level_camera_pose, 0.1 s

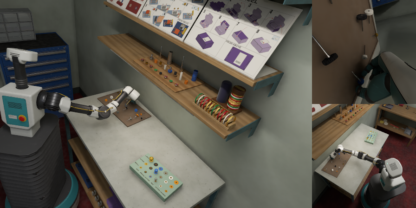R -51 1168 1683, 39 82 42, -73 0 68, 13, tips 15 27 124, 15 67 125, 6 43 75, -10 40 66, -22 39 59. Base. Camera 1189, 7 57 82, 99 -13 0
R487792671539582542427500568013t500500500i500500500m500500500r500500500l500500500 B500500500

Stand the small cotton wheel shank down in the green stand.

R487792671539582542427500568009t500505500i500496500l501499500
